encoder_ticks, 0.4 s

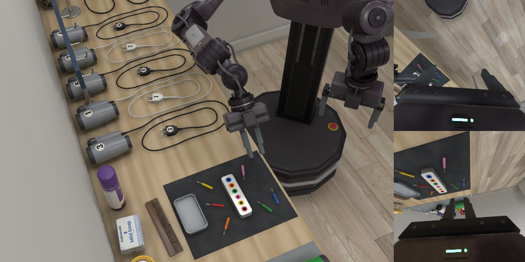R joints 58 23 -45 84 -67 -31 81, 645 -4 116, 49 48 -72, -63 77 9, 21. L joints 130 28 -121 85 -84 35 138, 537 191 222, 0 0 -100, 0 100 0, 110. Torso joints 643. Camera 1309 145 1064, -56 -27 -79, -38 92 -4
2708,2311,1542,3005,1288,1695,2974,21,3526,2369,667,3010,1094,2446,3624,110,643

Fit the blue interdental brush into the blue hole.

2813,2112,1440,2678,1315,1652,2905,21,3526,2370,668,3011,1094,2446,3624,110,643
